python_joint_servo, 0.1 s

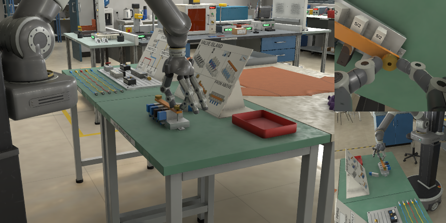R joints -9 38 -15 105 3 45 56, 599 -27 894, 0 0 -100, 14 -99 1, 21, tips 0 -24 176, 30 98 175, 0 20 178, -30 101 174. Torso joints 786. Camera -409 -1048 1289, 65 70 -29, 73 -69 -1
arm.servo_j([-0.163, 0.666, -0.266, 1.830, 0.050, 0.786, 0.975])
arm.gripper.move(0.021)
arm.move_thumb(0.000, -0.024, 0.176)
arm.move_index(0.030, 0.098, 0.175)
arm.move_middle(0.000, 0.020, 0.178)
arm.move_ring(-0.030, 0.101, 0.174)
torso.move(0.786)

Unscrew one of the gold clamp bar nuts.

arm.servo_j([-0.062, 0.651, -0.139, 1.831, -0.068, 0.776, 0.574])
arm.gripper.move(0.006)
arm.move_thumb(0.000, -0.015, 0.173)
arm.move_index(0.030, 0.098, 0.176)
arm.move_middle(0.000, 0.006, 0.172)
